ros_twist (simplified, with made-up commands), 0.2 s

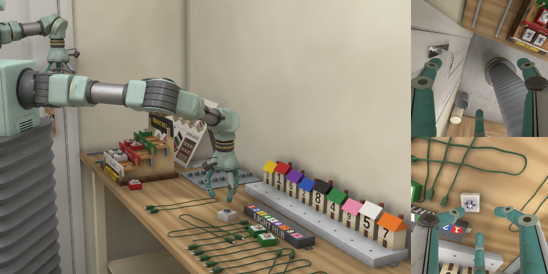R 214 -718 69, 3 -1 -100, 85 53 2, 62, tips 0 -39 146, 34 20 146, -34 20 147. L 614 69 340, 0 0 -100, 0 -100 0, 142, tips 0 82 147, 71 -41 147, -71 -41 147. Base. Camera -1396 -1044 666, 94 23 -24, 24 -97 1

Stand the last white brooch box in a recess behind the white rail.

right_twist: {linear: {x: -0.023, y: -0.029, z: -0.043}, angular: {x: 0.03, y: -0.01, z: -0.02}}
right_gripper: {position: 0.062}
right_thumb: {thumb_x: 0.000, thumb_y: 0.000, thumb_z: 0.000}
right_index: {index_x: 0.000, index_y: 0.000, index_z: 0.000}
right_middle: {middle_x: 0.000, middle_y: 0.000, middle_z: 0.000}
left_twist: {linear: {x: 0.000, y: 0.000, z: 0.000}, angular: {x: 0.00, y: 0.00, z: 0.00}}
left_gripper: {position: 0.142}
left_thumb: {thumb_x: 0.000, thumb_y: 0.000, thumb_z: 0.000}
left_index: {index_x: 0.000, index_y: 0.000, index_z: 0.000}
left_middle: {middle_x: 0.000, middle_y: 0.000, middle_z: 0.000}
cmd_vel: {linear: {x: 0.000, y: 0.000}, angular: {z: 0.00}}
